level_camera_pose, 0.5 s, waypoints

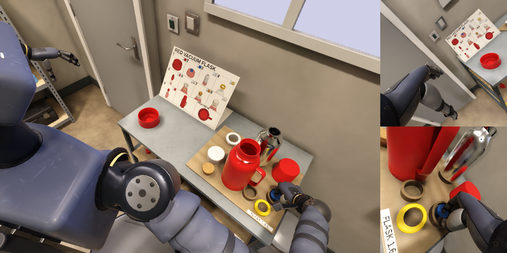R 381 787 271, 0 100 0, 5 0 100, 1, tips 15 37 124, 16 60 125, 7 45 63, -10 43 56, -22 42 51. L -532 527 730, 19 97 17, -72 26 -65, 96, tips 15 12 123, 21 -106 124, 4 -106 125, -13 -107 122, -28 -104 102. Camera 817, 2 78 63, 100 -3 0
R595697318500600500505500600001t500500500i500500500m500500500r500500500l500500500 L367632433519597517428526435096t500500500i500500500m500500500r500500500l500500500

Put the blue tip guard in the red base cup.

R595684317500600500505500600000t501501499i500498499m500499504r500499503l501499503
